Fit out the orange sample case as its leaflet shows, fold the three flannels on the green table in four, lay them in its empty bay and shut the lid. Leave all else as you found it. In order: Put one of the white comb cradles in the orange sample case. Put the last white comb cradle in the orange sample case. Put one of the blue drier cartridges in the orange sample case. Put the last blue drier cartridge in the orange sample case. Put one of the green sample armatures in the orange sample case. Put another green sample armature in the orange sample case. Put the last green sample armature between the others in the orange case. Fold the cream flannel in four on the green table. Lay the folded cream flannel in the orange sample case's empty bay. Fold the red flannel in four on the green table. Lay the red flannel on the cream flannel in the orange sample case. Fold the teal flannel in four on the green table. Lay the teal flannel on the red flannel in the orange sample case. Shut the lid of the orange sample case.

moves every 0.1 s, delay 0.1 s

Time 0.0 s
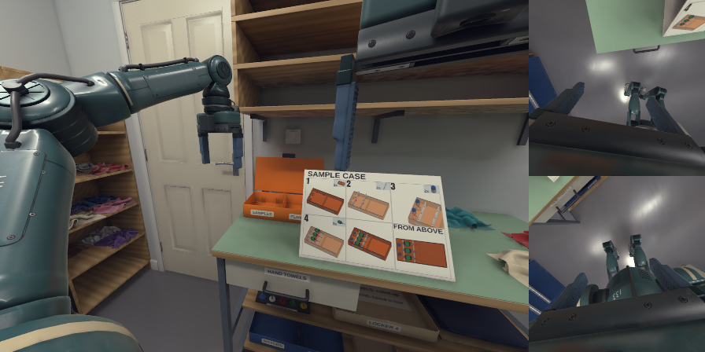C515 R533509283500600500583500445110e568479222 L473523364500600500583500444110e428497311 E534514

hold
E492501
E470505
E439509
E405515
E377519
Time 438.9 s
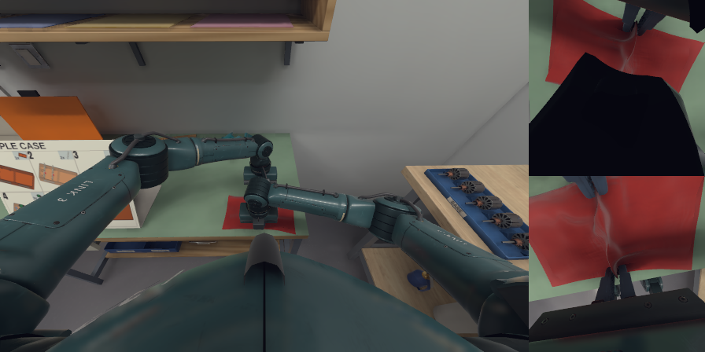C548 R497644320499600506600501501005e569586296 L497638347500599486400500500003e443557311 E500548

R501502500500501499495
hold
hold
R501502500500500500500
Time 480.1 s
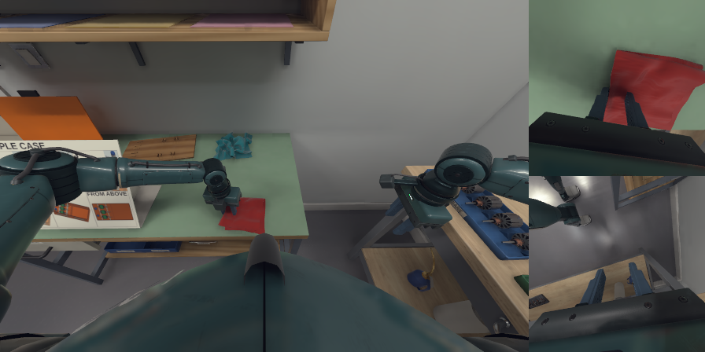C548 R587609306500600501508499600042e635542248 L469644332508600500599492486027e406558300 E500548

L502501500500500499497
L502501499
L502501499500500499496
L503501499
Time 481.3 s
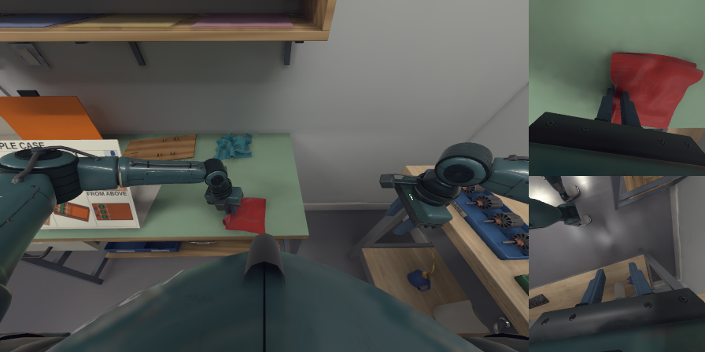C548 R587609306500600501508499600042e635542248 L471643332510600500599491487014e406557300 E500548

L503501500500500499505
L503501499
L503502499500500499506
L504502499
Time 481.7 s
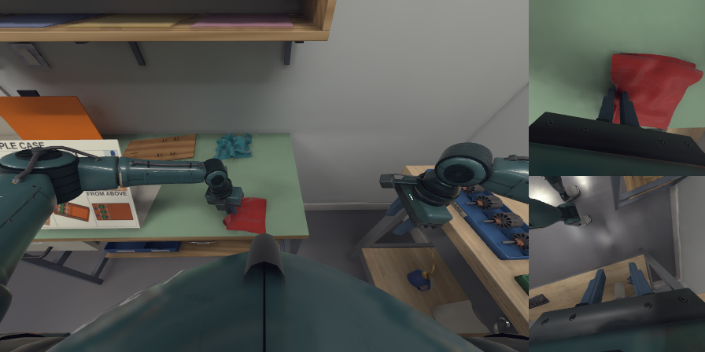C548 R587609306500600501508499600042e635542248 L472643332510599500599490487011e406557300 E500548

L504502499500500499504
hold
L504502499
hold
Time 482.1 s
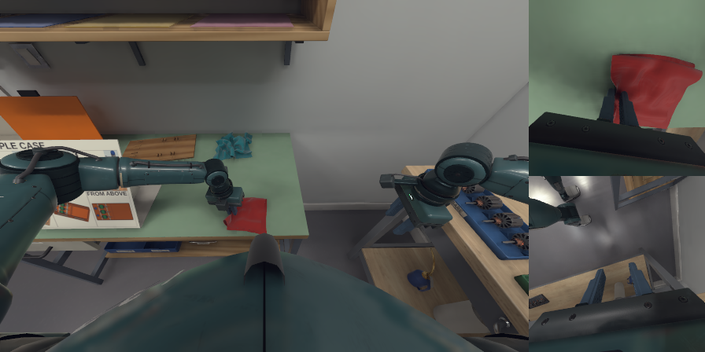C548 R587609306500600501508499600042e635542248 L472643332510599500599490487010e406557301 E500548

hold
hold
L502502499499500499490
hold
hold
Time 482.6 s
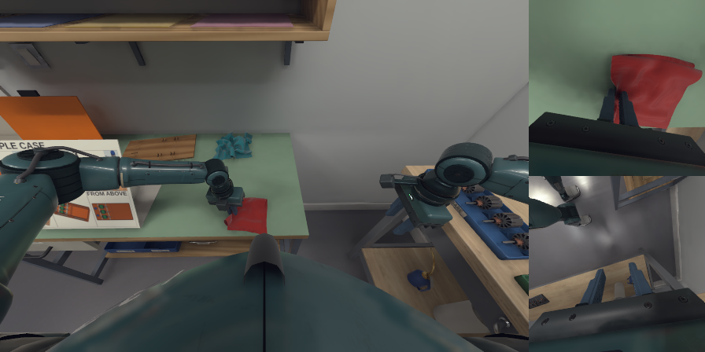C548 R587609306500600501508499600042e635542248 L473643332511599500599489487007e407557301 E500548

hold
hold
hold
L501498500500499500500
L501495500
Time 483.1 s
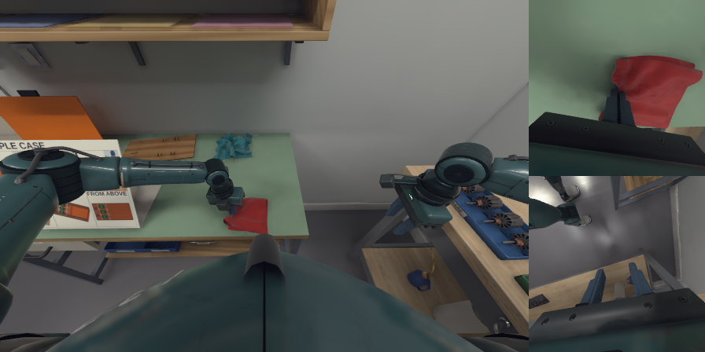C548 R587609306500600501508499600042e635542248 L473643332511599500599489487002e407557301 E500548

L501493500500499500500
L501491500500499501500
L502489500501498501500
L504487500
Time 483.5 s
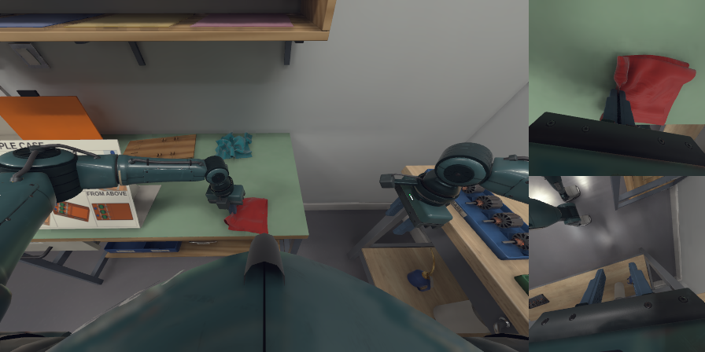C548 R587609306500600501508499600042e635542248 L474640332510599500599490489002e406556301 E500548

L504486500500498500500
L504486500
L504486500499498500500
L505487500
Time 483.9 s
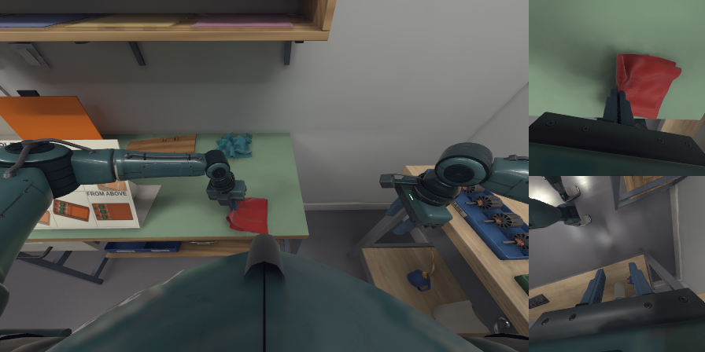C548 R587609306500600501508499600042e635542248 L475635332510599501599490491002e406554301 E500548

L506487500500498499500
L507486500
L507485500500498499500e502490503
L508486500
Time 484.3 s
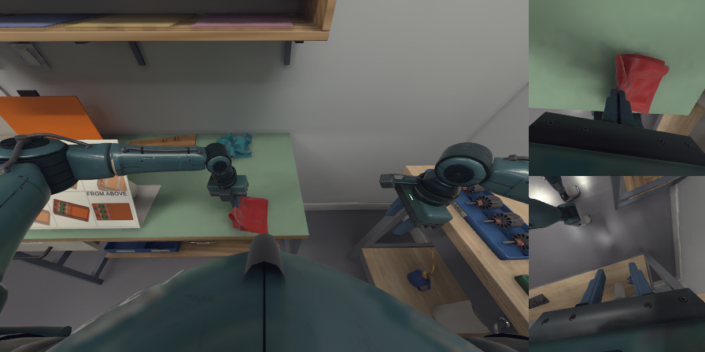C548 R587609306500600501508499600042e635542248 L478628332511599501599489494002e407551302 E500548

L507486500499498499500
L507487500
L504492500
hold
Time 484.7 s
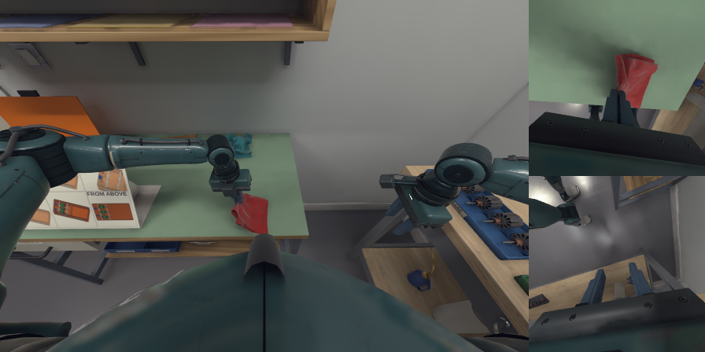C548 R587609306500600501508499600042e635542248 L480623332512599500599488495002e408549303 E500548

hold
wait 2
L503494500500499500500
L506489501500498499500
L508485501
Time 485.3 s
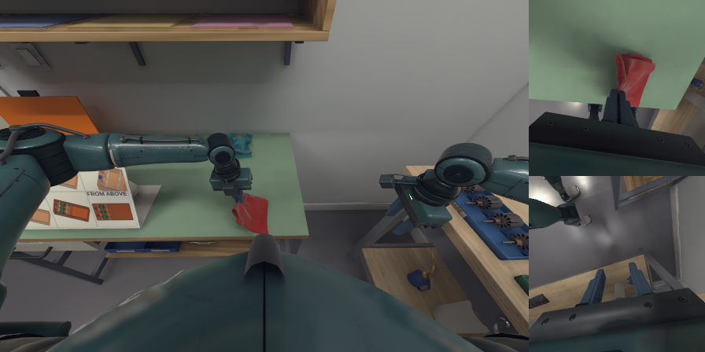C548 R587609306500600501508499600042e635542248 L482621332513599500599487497002e408548303 E500548

L508486500500498499500
L508486500
L508486500500498499500
L507486501
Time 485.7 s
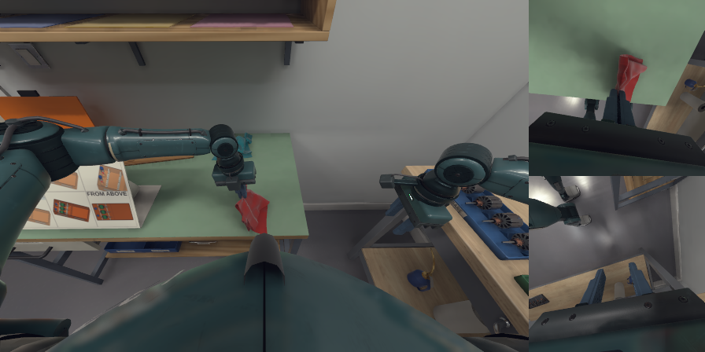C548 R587609306500600501508499600042e635542248 L484616332514599500599486498002e409546304 E500548

L506486500500499498500
L505486500
L505486500500499498500
L505486501
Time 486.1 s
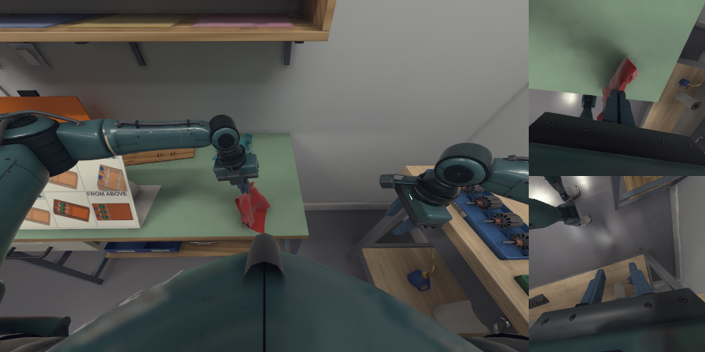C548 R587609306500600501508499600042e635542248 L487610332516599501599484500002e409544305 E500548

L505487501499499499500
L503492500
L501497500500500499500
hold
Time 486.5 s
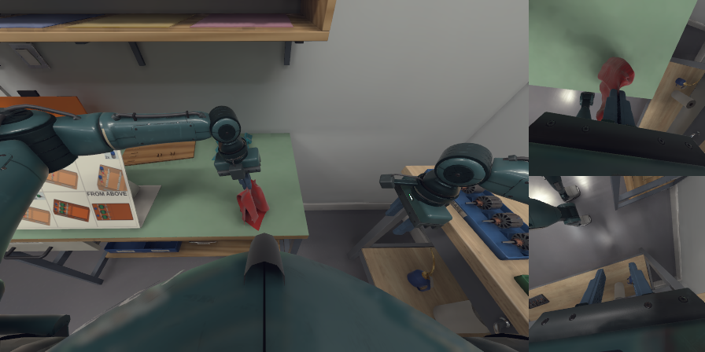C548 R587609306500600501508499600042e635542248 L488606332517599500599483501002e410542305 E500548

hold
hold
hold
hold
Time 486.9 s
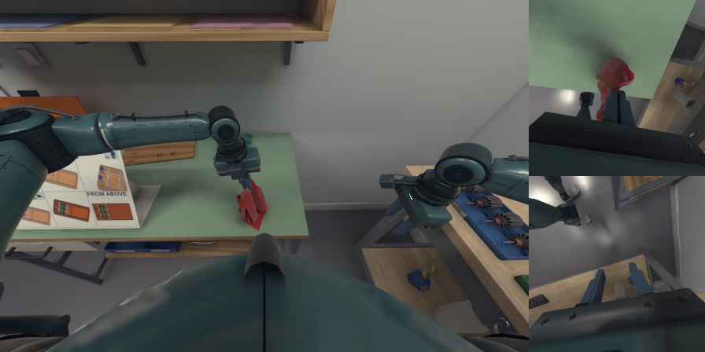C548 R587609306500600501508499600042e635542248 L488606332518598500598482501002e410542305 E500548

hold
hold
hold
hold
